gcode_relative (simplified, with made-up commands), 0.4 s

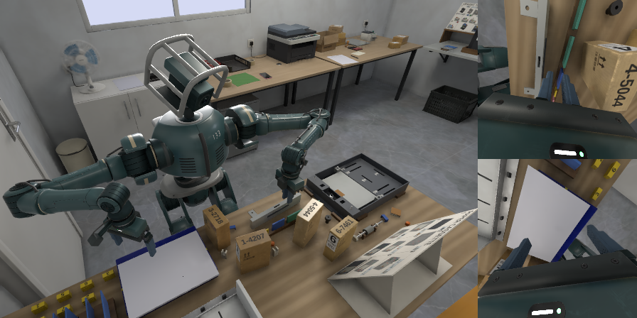R 295 -313 987, 0 0 -100, -76 -65 0, 110. L 327 249 920, 0 1 -100, 100 1 0, 18. Base. Camera 867 -272 1673, -69 39 -61, 51 86 -2

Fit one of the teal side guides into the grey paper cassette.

M100 (base) -1.7 61.2 -0.1
